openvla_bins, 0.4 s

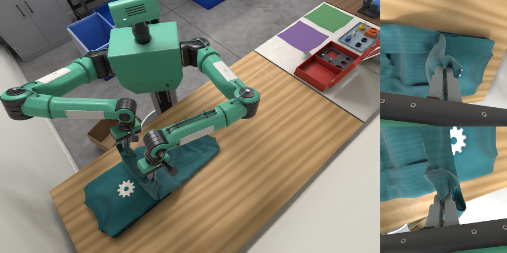R -276 80 971, -20 68 71, -74 36 -56, 5. L -152 195 888, -20 67 71, -76 36 -55, 4. Base. Camera 1900, -7 -51 -86

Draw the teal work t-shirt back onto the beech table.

97 135 126 129 136 139 15 90 142 123 129 134 138 14 115 134 141
